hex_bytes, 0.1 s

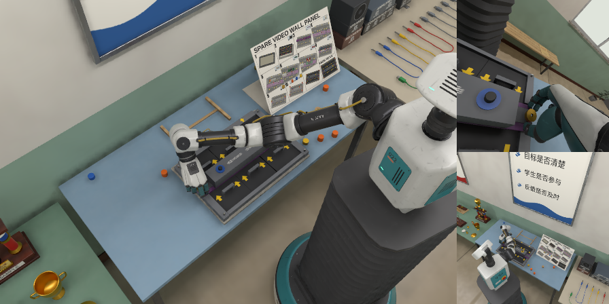R -110 1312 749, 0 100 0, 41 0 -91, 30, tips 15 24 124, 24 69 125, 6 69 125, -10 40 66, -22 39 60. Base. Camera 1367, -1 82 57, 100 1 0

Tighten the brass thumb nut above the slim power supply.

800800800800800800AFB800800800800800800800800800800800800800800800800800800
